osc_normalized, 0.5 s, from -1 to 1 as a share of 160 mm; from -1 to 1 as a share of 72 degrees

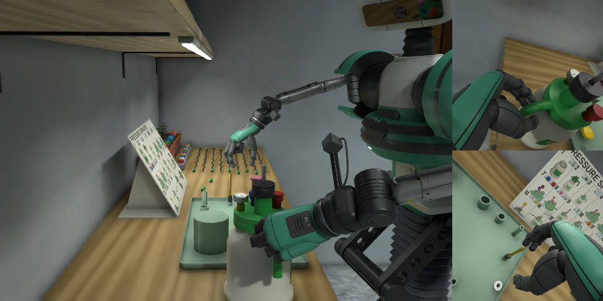R 333 -462 155, -1 0 -100, 100 3 -1, 49, tips 14 15 124, 24 79 126, 7 78 125, -10 40 66, -21 39 59. L 413 198 180, -9 -81 -58, -99 -1 17, 21, tips 15 -29 124, 24 -64 126, 6 -65 125, -10 -41 66, -21 -39 59. Base. Camera 622 859 474, -17 -96 -20, -98 17 1

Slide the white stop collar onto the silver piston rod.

[-0.217, -0.113, -0.534, -0.002, 0.005, -0.022, -0.03, 0.000, 0.000, 0.000, 0.000, 0.000, 0.000, 0.000, 0.000, 0.000, 0.000, 0.000, 0.000, 0.000, 0.000, 0.000, 0.000, 0.000, 0.000, 0.000, 0.000, 0.000, 0.57, 0.000, 0.000, 0.000, 0.000, 0.000, 0.000, 0.000, 0.000, 0.000, 0.000, 0.000, 0.000, 0.000, 0.000, 0.000, 0.000, 0.000, 0.000]
